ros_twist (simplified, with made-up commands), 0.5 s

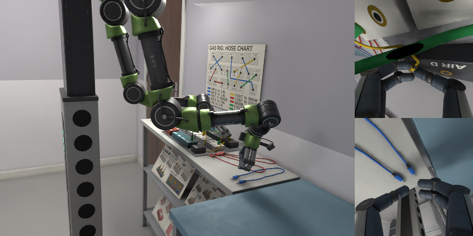R 413 -360 909, -30 1 -95, -44 -89 12, 16, tips 0 -17 129, 12 15 130, -12 16 131. L 614 2 893, 45 -52 -72, 48 82 -30, 1, tips 0 9 128, 12 -13 131, -12 -5 129. Base. Camera -215 -1118 1334, 41 88 -24, 91 -42 3

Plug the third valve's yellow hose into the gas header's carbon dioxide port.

right_twist: {linear: {x: 0.000, y: 0.000, z: 0.000}, angular: {x: 0.00, y: 0.00, z: 0.00}}
right_gripper: {position: 0.016}
right_thumb: {thumb_x: 0.000, thumb_y: 0.000, thumb_z: 0.000}
right_index: {index_x: 0.000, index_y: 0.000, index_z: 0.000}
right_middle: {middle_x: 0.000, middle_y: 0.000, middle_z: 0.000}
left_twist: {linear: {x: 0.000, y: 0.001, z: 0.035}, angular: {x: 0.00, y: 0.00, z: 0.00}}
left_gripper: {position: 0.000}
left_thumb: {thumb_x: 0.000, thumb_y: 0.000, thumb_z: 0.000}
left_index: {index_x: 0.000, index_y: 0.002, index_z: -0.003}
left_middle: {middle_x: 0.000, middle_y: 0.000, middle_z: 0.000}
cmd_vel: {linear: {x: 0.000, y: 0.000}, angular: {z: 0.000}}
